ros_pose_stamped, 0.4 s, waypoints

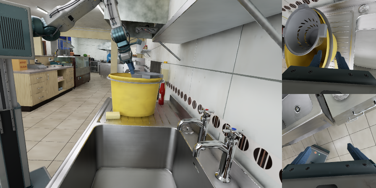R 724 -247 1083, 9 26 -96, 44 -88 -20, 110. L 518 538 1214, 0 52 -85, 64 -65 -40, 42. Camera 1144 -74 1283, -65 72 -24, 73 68 7
right_pose: {position: {x: 0.7238, y: -0.2472, z: 1.0829}, orientation: {x: -0.966, y: -0.219, z: -0.075, w: 0.118}}
right_gripper: {position: 0.1100}
left_pose: {position: {x: 0.5184, y: 0.5384, z: 1.2142}, orientation: {x: -0.905, y: -0.330, z: -0.092, w: 0.253}}
left_gripper: {position: 0.0425}

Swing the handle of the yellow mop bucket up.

right_pose: {position: {x: 0.7239, y: -0.2476, z: 1.0827}, orientation: {x: -0.965, y: -0.219, z: -0.076, w: 0.118}}
left_pose: {position: {x: 0.5165, y: 0.5413, z: 1.2045}, orientation: {x: -0.905, y: -0.330, z: -0.092, w: 0.253}}
